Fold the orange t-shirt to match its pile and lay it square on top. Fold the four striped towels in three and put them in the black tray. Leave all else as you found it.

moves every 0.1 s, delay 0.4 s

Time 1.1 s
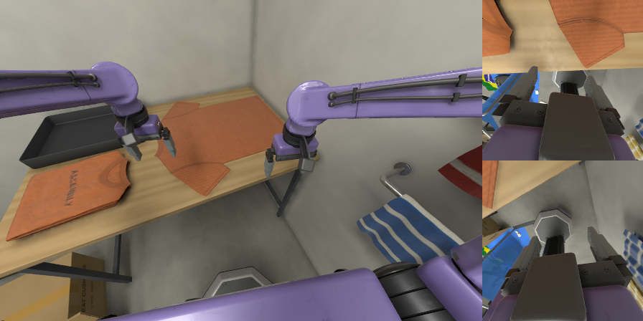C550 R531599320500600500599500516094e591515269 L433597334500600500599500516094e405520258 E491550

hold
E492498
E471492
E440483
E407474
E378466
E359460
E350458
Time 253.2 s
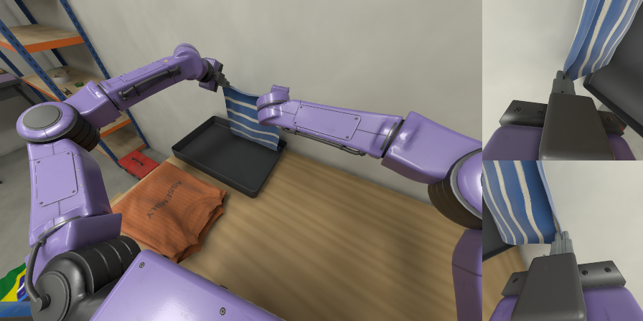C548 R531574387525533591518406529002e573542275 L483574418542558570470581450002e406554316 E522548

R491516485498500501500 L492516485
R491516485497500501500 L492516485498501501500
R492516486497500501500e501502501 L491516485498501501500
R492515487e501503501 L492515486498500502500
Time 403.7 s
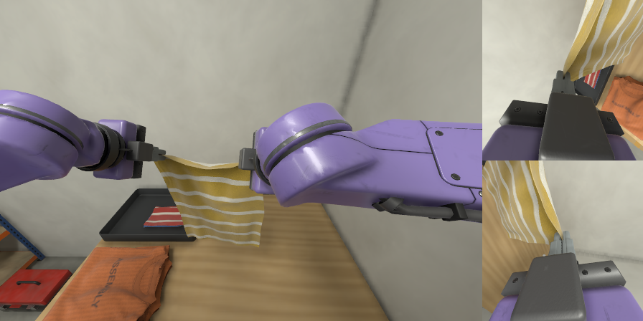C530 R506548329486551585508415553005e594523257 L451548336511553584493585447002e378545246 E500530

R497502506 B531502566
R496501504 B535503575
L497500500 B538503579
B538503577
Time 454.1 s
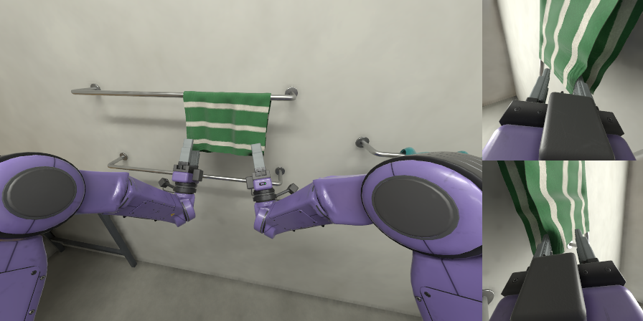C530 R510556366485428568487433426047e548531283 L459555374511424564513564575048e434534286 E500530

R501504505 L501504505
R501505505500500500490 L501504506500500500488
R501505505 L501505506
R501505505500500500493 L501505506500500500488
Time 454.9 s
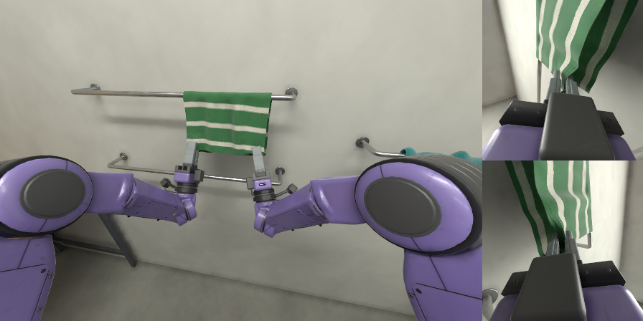C530 R511558368485428568487433426011e547534285 L459557376511423563513564576002e435537289 E500530

R500500500
hold
hold
hold
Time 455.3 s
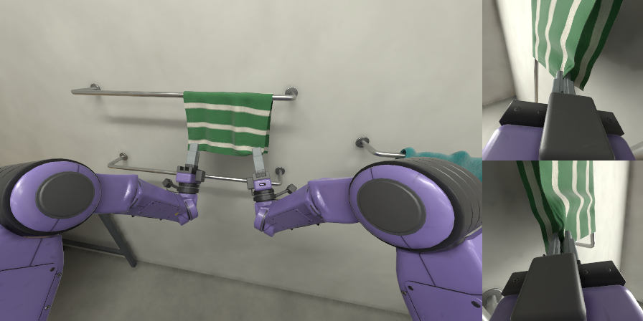C530 R511559369486428568487433426010e547535286 L460559378511423563513564576002e435538290 E500530

hold
hold
hold
hold
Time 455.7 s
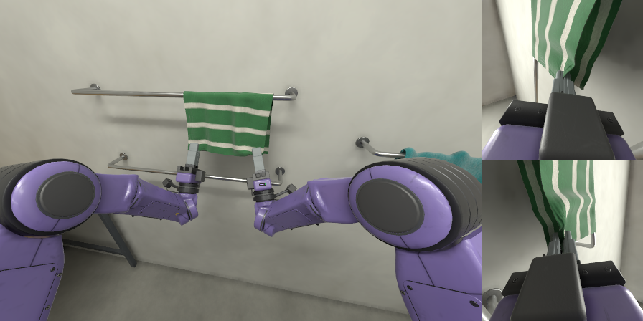C530 R511559370485428568487433426010e547535286 L460559378511423563513564576002e435538290 E500530

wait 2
R500499499500500500504
R500498498500500500510
R499496496500499500508
R499496495500499500515
R499496494
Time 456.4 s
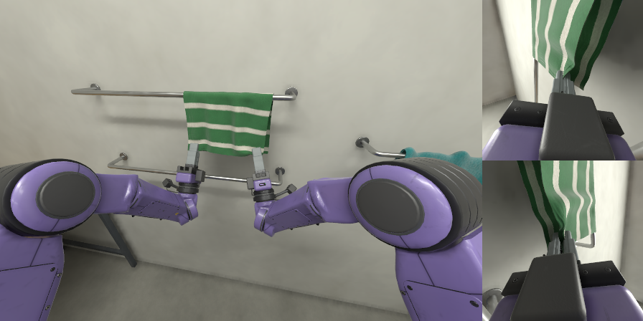C530 R511559370486428568487433426011e547535286 L460559378511423563513564576002e435538290 E500530

R499497495499500500506
R499500496
R499503498500500500505
R499505499
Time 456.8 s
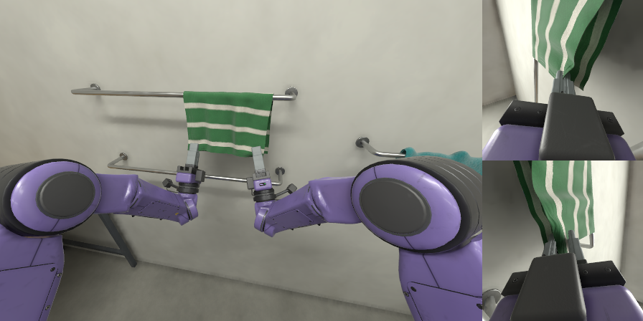C530 R511558368485428568488433426035e547534285 L460559378511423563513564576002e435538290 E500530

R500506500
R500506500
R500505500
hold
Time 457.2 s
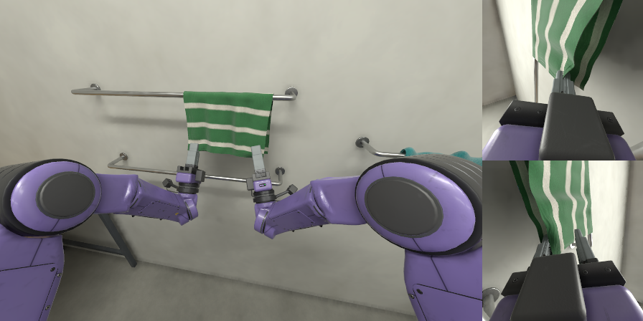C530 R511558367485428568488433427046e547533284 L460559378511423563513564576002e435538290 E500530

hold
hold
R500500498
R499500496
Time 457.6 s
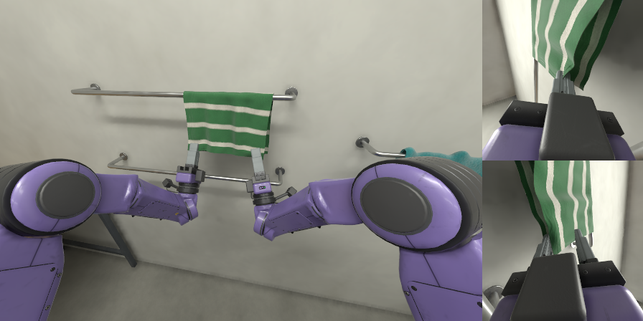C530 R510560367485428568488433427046e548534286 L460559378511423563513564576002e435538290 E500530

R499499494
R499499494
R499499495
R499499495
R499499495
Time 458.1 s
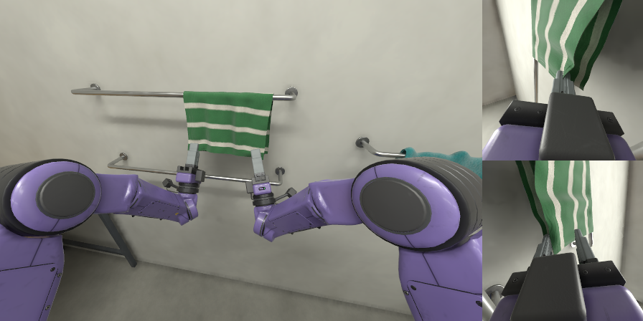C530 R510561366485428568488433427046e548534286 L460559378511423563513564576002e435538290 E500530

R499500495
hold
R500500498
hold
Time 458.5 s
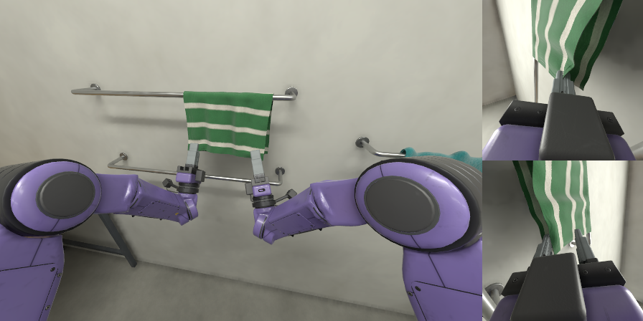C530 R510560364485428568488433427046e548534285 L460559378511423563513564576002e435538290 E500530

hold
hold
R500501502500500500490
R501503504500500500478
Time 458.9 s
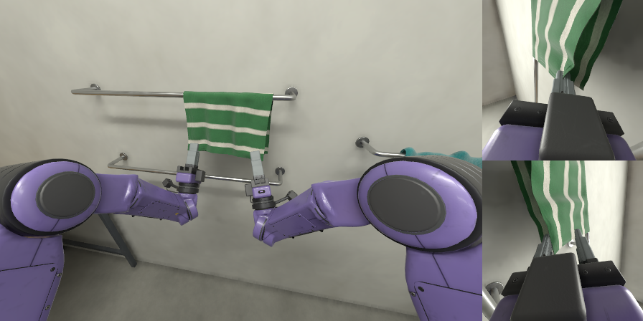C530 R510561363485428568488433427046e549533285 L460559378511423563513564576002e435538290 E500530

R501505505
R501505505500500500488
R501505505
R501505505499500500488
R501505505
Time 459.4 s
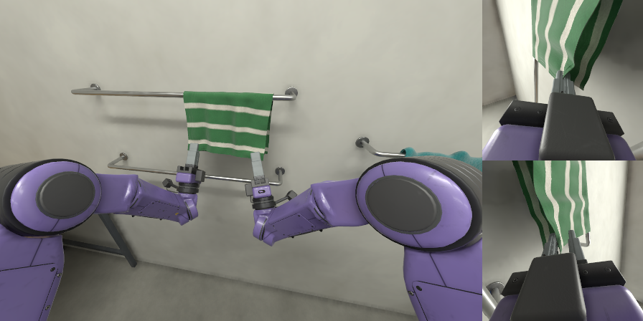C530 R510561364485428568488433427024e549534285 L460559378511423563513564576002e435538290 E500530

R501505505
hold
hold
hold
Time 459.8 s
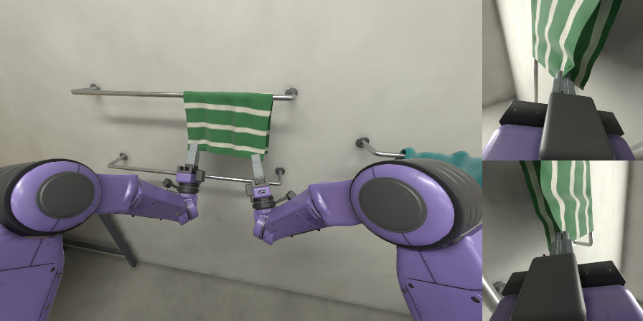C530 R510563366485428568488433427002e548535287 L460559378511423563513564576002e435538290 E500530

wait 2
R500499499499500501500 L500499498498500500500
R499498497496500501500 L500499496495500501500
R499496493493500501500 L499498492492500501500
R499495490490500502500 L498498489489500502500
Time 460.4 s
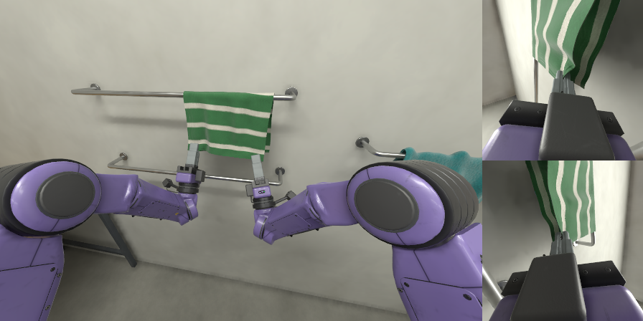C530 R510564367485429569488433427002e548536288 L460559378511423563513564576002e435538290 E500530

R499494488487500502500 L498497486486500502500
R498493487485500503500 L498496485484500503500
R498493486485500503500 L498496485483500503500
R498493486485501503500 L497496485482500503500
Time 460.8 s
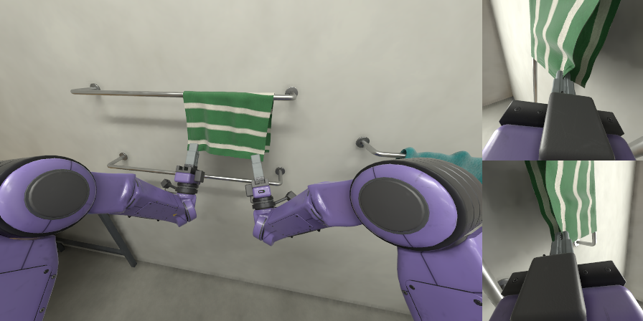C530 R510564366486432572489429430002e548534285 L459558376511427567512568572002e436535287 E500530

R499494486484500503500 L497497485482500503500
R499494487484500502500e520481473 L497497486483500503500
R499495488486500502500e525486481 L497497488486500502500
R499496491489500502500e525491488 L497499491488499502500e502488470
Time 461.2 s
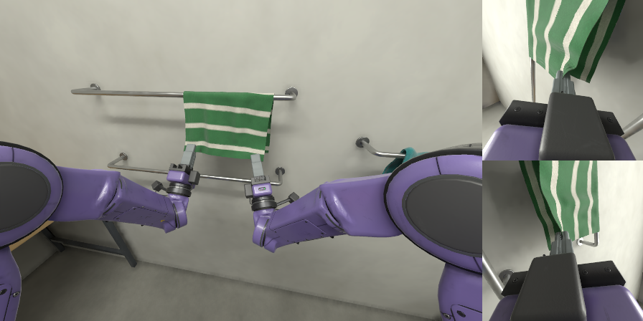C530 R509561361488447584492416446002e548523272 L458557371514444582509583555002e442522271 E500530

R499498493490500502500e522495490 L497502494489499501500e457492481
R498497494490500502500e523496491 L497500494490499502500e408501488
R497496491488500502500e528496489 L496497491488500502500e377517490
R497494489486500502500e534497489 L496494488486501503500e376537488
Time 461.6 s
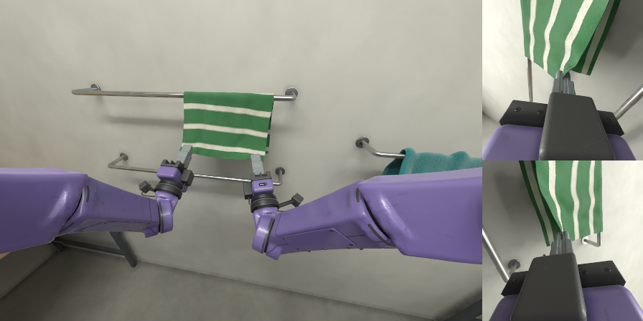C530 R509559356490463592494407463002e556518265 L457556366516462591507592537002e446515257 E500530

R499495486484500503500e538500489 L497494486484502503500e394550488
R501495486483500503500e538503491 L498494486483502503500e420551489
R501495486483500503500e536505493 L498494487483501503500e444545490
R499495486483499503500e533506495 L497495487483501503500e462535492
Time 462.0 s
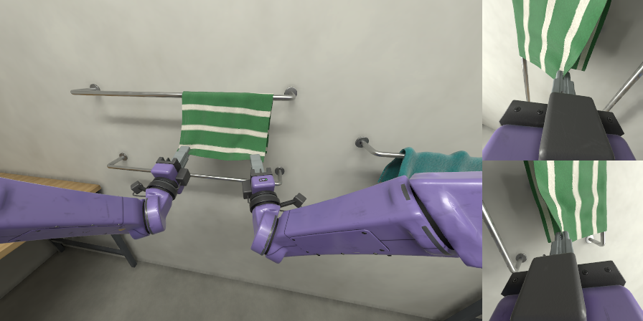C530 R509558353491477597496403476002e566516260 L456556363514477596504597523002e409520252 E500530

R498494486482499503500e530508498 L497496486483500503500e475526494
R498494486482500503500e527509500 L497495486483500504500e483518495
R498494485482500503500e523510503 L498495486482500504500e490512496
R498495485483500503500e519510505 L498496486482501503500e494507496
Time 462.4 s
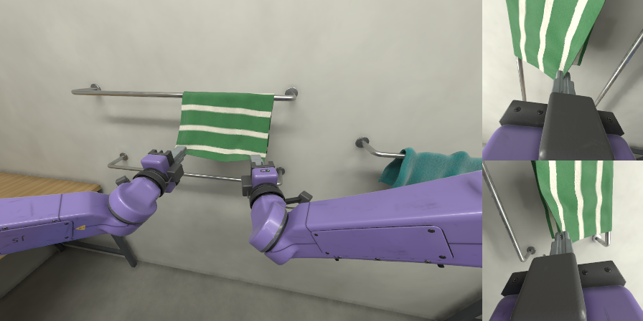C530 R508556347491498600500400498002e580517258 L455554358516498599501600502002e385536248 E500530

R497494485483500503500e516510507 L498496485482500503500e498502497
R497494485483500503500e513510509 L497496485483500503500e500499498
R497494485484500503500e510509510 L498496485484500503500e502498501
R498496487486499503500e508509511 L499496487485500503500e502499503
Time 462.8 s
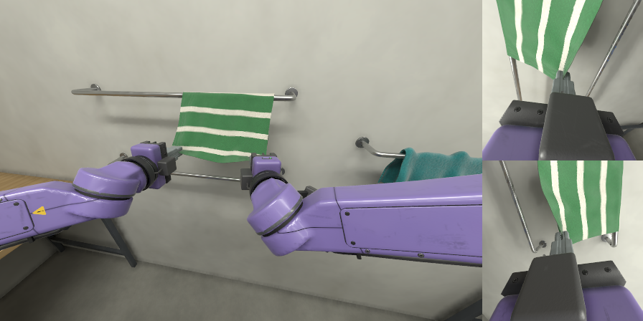C530 R508554343491517598503402518002e587520258 L454552353516518597497598483002e380541247 E500530

R498497490489500502500e505507510 L499497490488500502500e502499505
R499498493492500501500e503505508 L499498493492500501500e501500504
L499499496495500501500
hold
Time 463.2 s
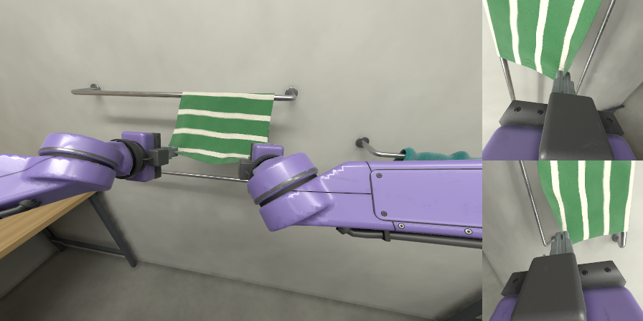C530 R506552336489540591507409541002e593524262 L453550347515541590494591460002e380542246 E500530

hold
hold
hold
hold
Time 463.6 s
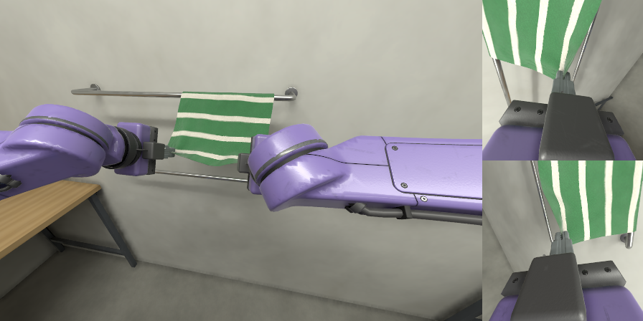C530 R506551334488548587508413549002e594526264 L453550344514550585492587451002e380542247 E500530

hold
L500500500
hold
hold
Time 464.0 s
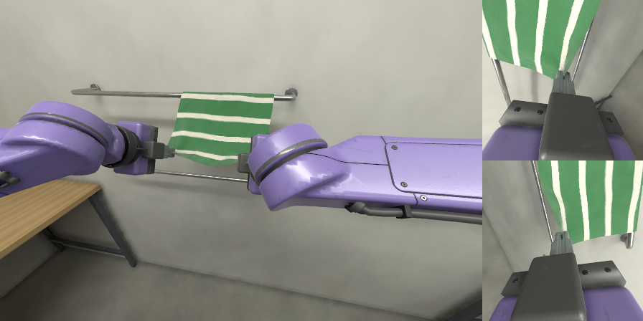C530 R506551334488548587508413549002e593526264 L453550344514550585492586450002e380541247 E500530

hold
R500498500 L500499500
R500495500e501496500 L500496500e499497500
R500489500e501490501 L500490500e499491500
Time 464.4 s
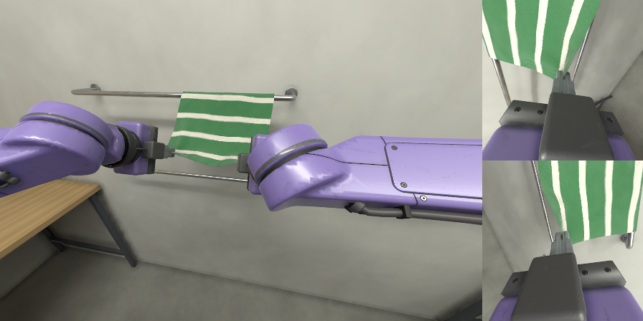C530 R506551334488548587508413549002e593526264 L453550344514550585492586450002e380542247 E500530

R500483500e501483501 L500483500e499484500
R500478499e500478500 L500478500e500478500
R500473499e500476499 L501473500e501475499
R500471500e500476498 L501471499e501475499
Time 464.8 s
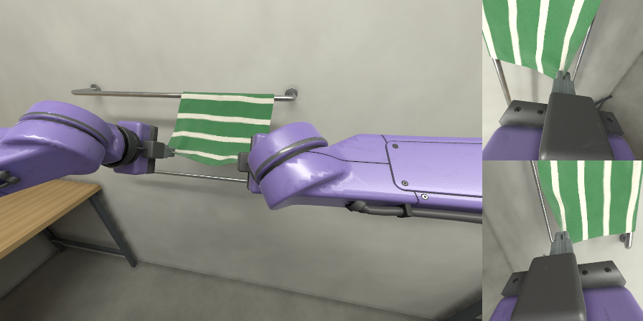C530 R506551334488548587508413549002e593526264 L453550344514550585492586450002e380542247 E500530

R500473500e500477499 L500473499e501476499
R500477500e501477500 L500477500e499478499
R500478500e501477500 L500478500e499477500
R500477500e501477500 L500477500e499477500
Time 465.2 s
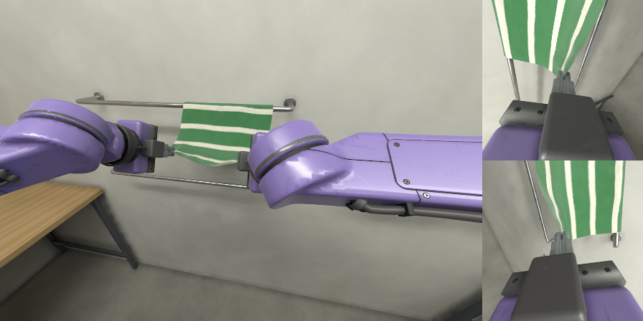C530 R506550334488548587508413549002e593527264 L453549344514550585492586450002e380542247 E500530

R500477500e501477500 L500477500e499477500
R500477500e500477500 L500477500e500477500
R500478500e500477500 L500478500e500477499
R500477500e500477500 L500477500e500477499
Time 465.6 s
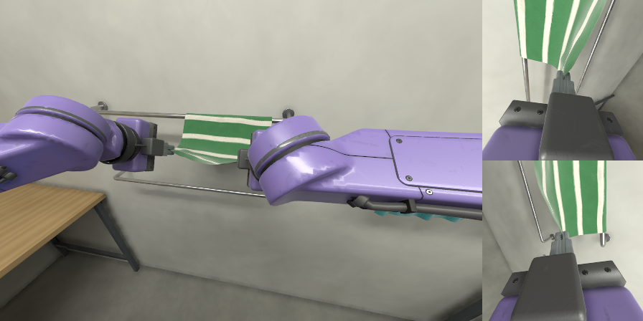C530 R506549334488548587508413549002e593526263 L453548344514550585492586450002e381541247 E500530

R500478500e501477500 L500477500e499477500
R500477500e501476500 L500477500e499477500
R501476500e501476500 L500476500e500476500
R500476500e501476500 L500476500e500476499
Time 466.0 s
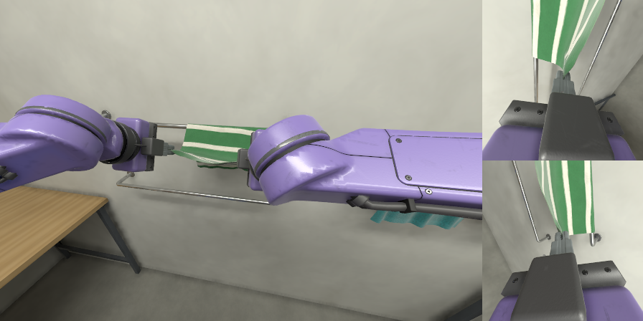C530 R506549334488548587508413549002e593527264 L453548344514550585492586450002e381542247 E500530

R500476500e500476500 L501476500e500477499
R500477500e500477500 L501477499e500477500
R500477500e501477500 L500477500e499478500
R500478499e501477500 L500478500e499478500
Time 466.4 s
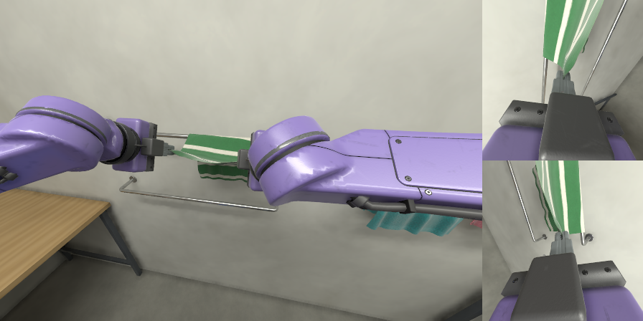C530 R506549334488548587508413549002e593526264 L453548344514550585492586450002e381541247 E500530

R500481499e501477501 L500481500e498479500
R500486500e501481501 L500486499e498482500
R500492500e501489501 L500492500e498490499
Re500496500 L500497500e499496499
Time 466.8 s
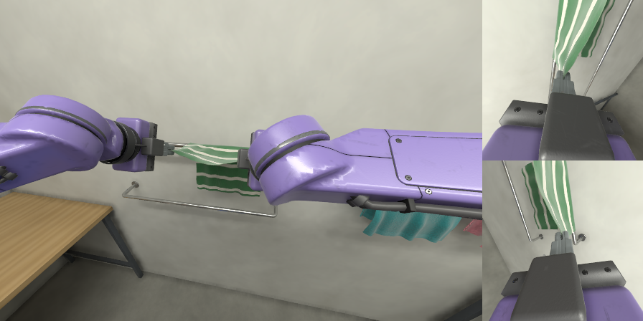C530 R506549334488548587508413549002e593527263 L453548344514550585492586450002e381542247 E500530

hold
hold
hold
hold
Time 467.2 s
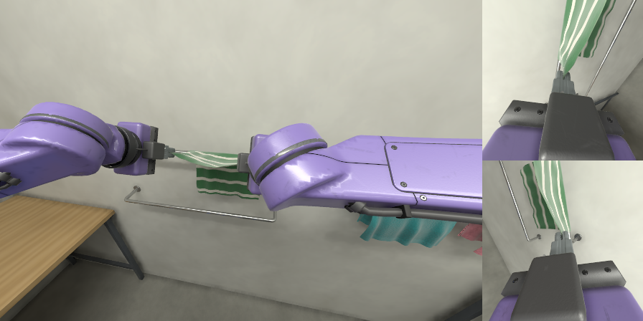C530 R506551334488548587508413549002e593526264 L453550344514550585492586450002e380542248 E500530

hold
hold
hold
R499502496498500501500 L499502497498500500500
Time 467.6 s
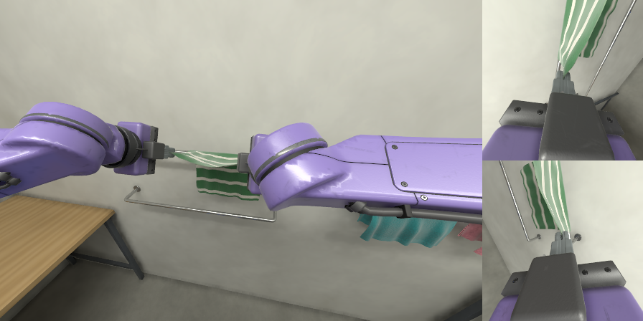C530 R506551334488548587508413549002e593526264 L453550344514550585492586450002e380542247 E500530

R499504492495500501500 L498504492496500500500e497505501
R497506486493500501500 L496507486493500501500e494509502
R496507481490500502500e500501502 L495509481491500502500e493510503
R494510477488500502500e500503506 L493512477488500502500e493510502
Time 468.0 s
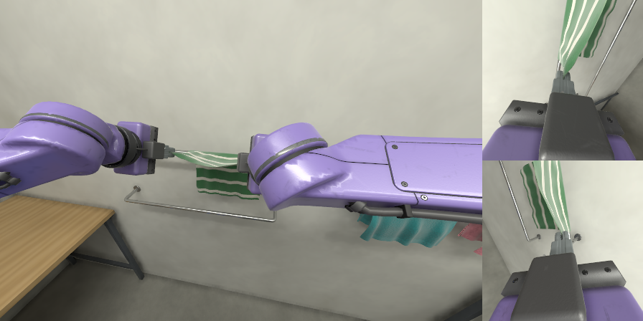C530 R506551334488548587508413549002e593526264 L453550344514550585492586450002e380542247 E500530

R494512474486500502500e500502505 L492514475487500502500e494510501
R494513473486500502500e498500501 L492515474486500502500e494510501
R493513472485500503500 L492515473485500503500e495508501
R493513471485500503500 L492515472485500503500e496508502
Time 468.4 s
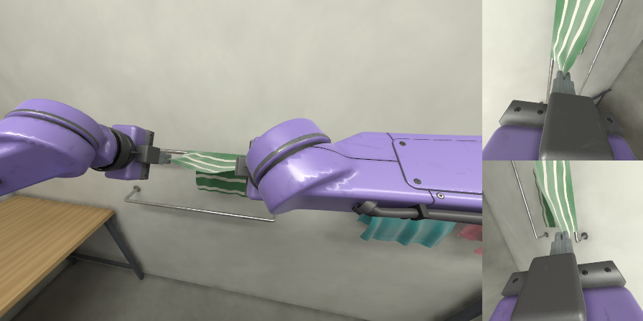C530 R505553328487556582510418557002e593526263 L451552339513558581491582443002e379544248 E500530

R493512472485500502500 L492514472485500503500e496507502
R494511474486499502500 L493513475486500502500e497507503
R495510478488500502500 L493512478488500502500e497507503
R497508483491500502500 L495510483490500502500e498506503
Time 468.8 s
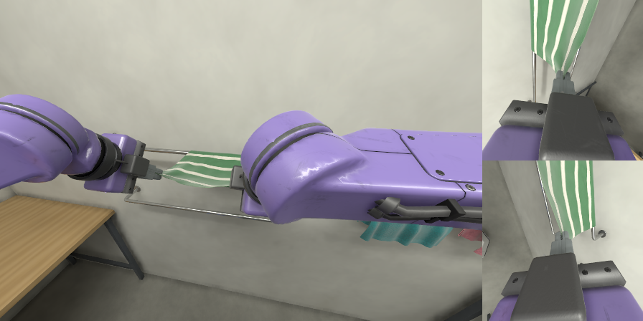C530 R503558318485569571512430571002e593526264 L448558329512571569489570429002e376548248 E500530

R498505488493500501500 L497507488493500502500e498504502
R499502493 L499503493496500501500
L500501497
hold
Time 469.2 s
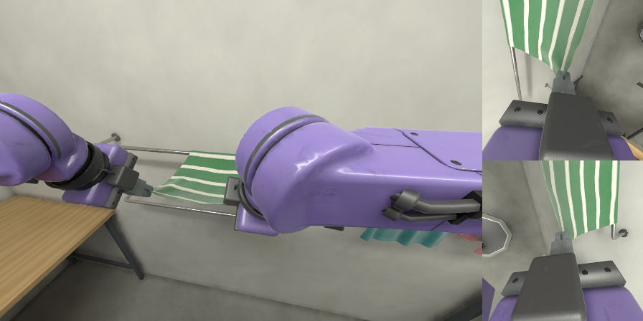C530 R500563309483580558514443581002e592525264 L446563320510582557487557419002e375552249 E500530

hold
hold
R500500500
hold
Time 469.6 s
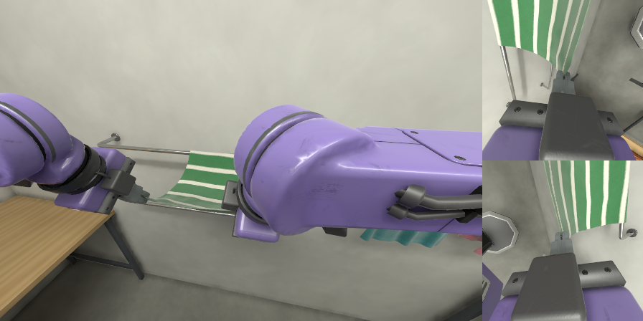C530 R500563306483582554514447584002e592525264 L445564317509585553486553417002e374552250 E500530

hold
R500500500
hold
hold
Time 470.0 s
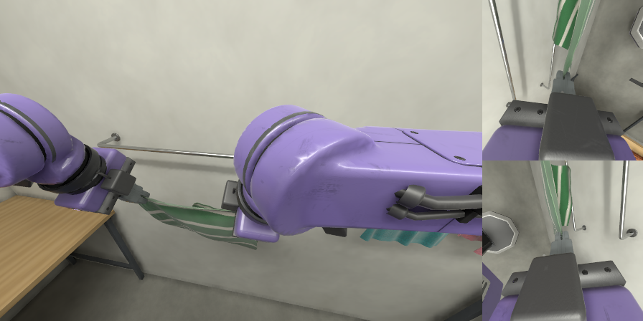C530 R500563306483582554514447584002e592525264 L445564317509585553486553416002e374552249 E500530

hold
hold
hold
hold
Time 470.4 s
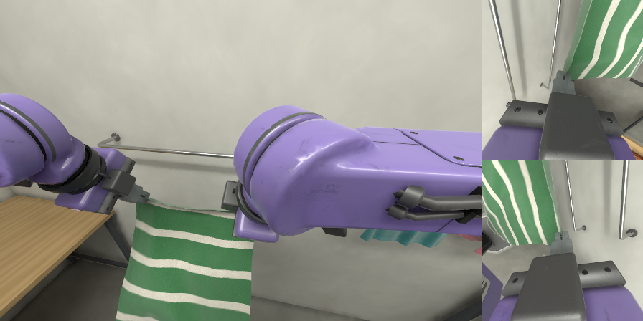C530 R500563306483582555514447584002e592525264 L445564317509585553486553417002e374552250 E500530

hold
hold
hold
hold
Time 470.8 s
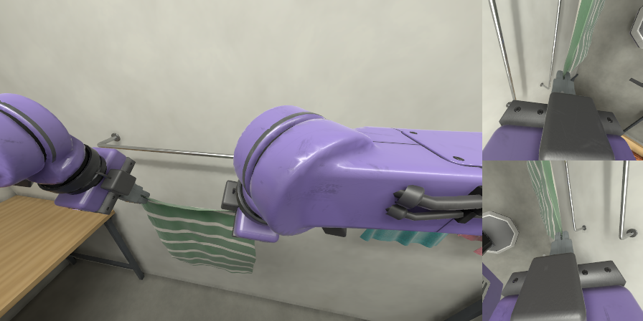C530 R500563306483582555514447584002e592525264 L445564317509585553486553417002e374552249 E500530

hold
hold
hold
hold
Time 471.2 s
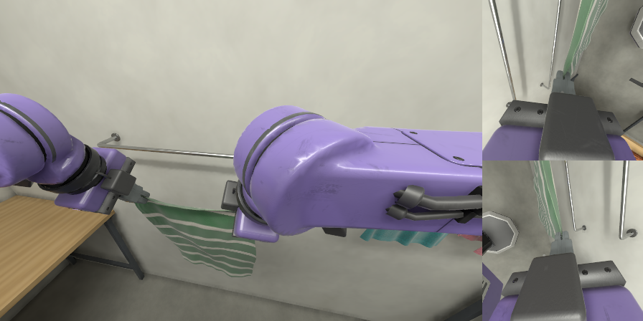C530 R500563306483582555514447584002e592525264 L445564317509585553486553417002e374552249 E500530

hold
hold
hold
hold
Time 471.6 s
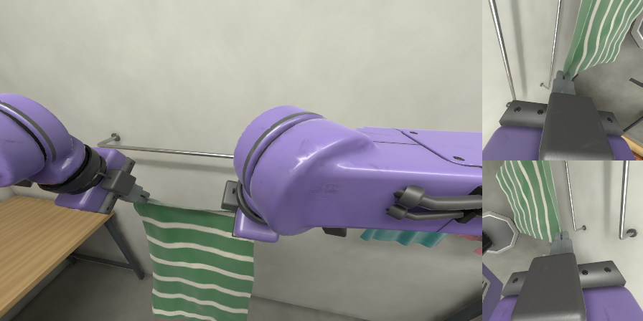C530 R500563306483582555514447584002e592525264 L445564317509585553486553417002e374552249 E500530

hold
hold
hold
hold
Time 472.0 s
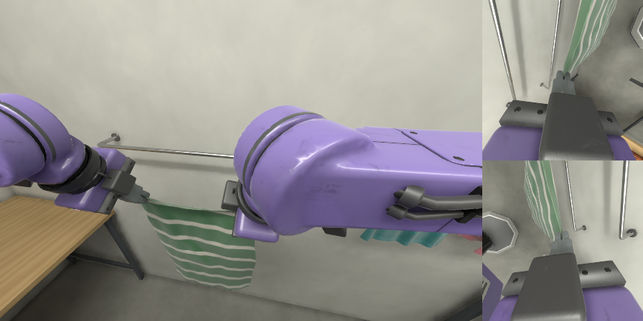C530 R500563306483582555514447584002e592525264 L445564317509585553486553417002e374552249 E500530

hold
hold
hold
hold
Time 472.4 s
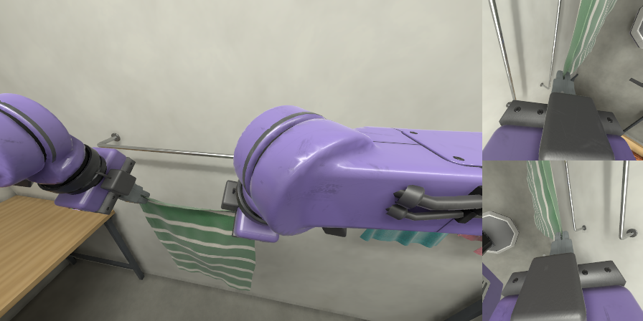C530 R500563306483582555514447584002e592525264 L445564317509585553486553417002e374552249 E500530

hold
hold
hold
hold
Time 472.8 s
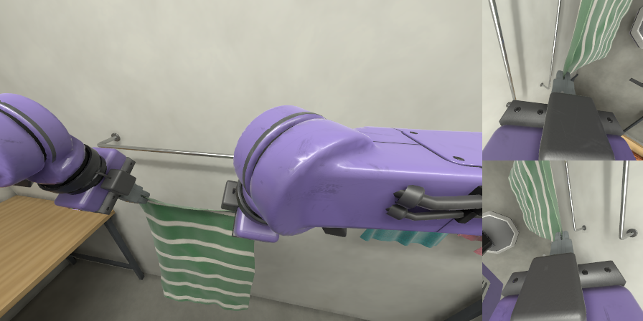C530 R500563306483582555514447584002e592525264 L445564317509585553486553417002e374552249 E500530

hold
hold
hold
B500500501
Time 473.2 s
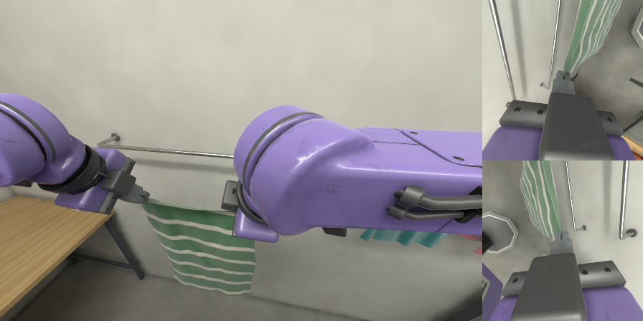C530 R500563306483582555514447584002e592525264 L445564317509585553486553417002e374552249 E500530

B502500505
B505500512
B509500521
B513500529
